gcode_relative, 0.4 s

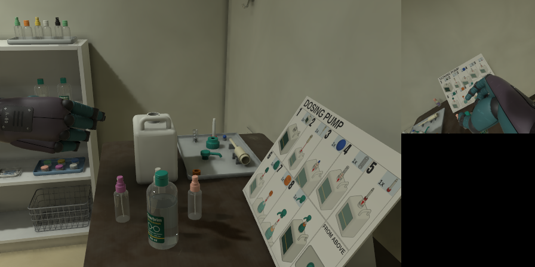R 550 -109 303, 42 84 -35, 91 -41 10, 17, tips 16 24 124, 16 67 124, 6 44 73, -10 41 65, -21 39 58. Base. Camera 718 -660 475, 2 94 -34, 100 -2 1

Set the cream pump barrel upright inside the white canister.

G91 G1 X77.8 Y36.4 Z-25.6 A-9.8 B3.3 C8.6 S30.8
M100 (thumb) -0.8 -3.7 -0.3
M100 (index) -0.8 5.2 -0.3
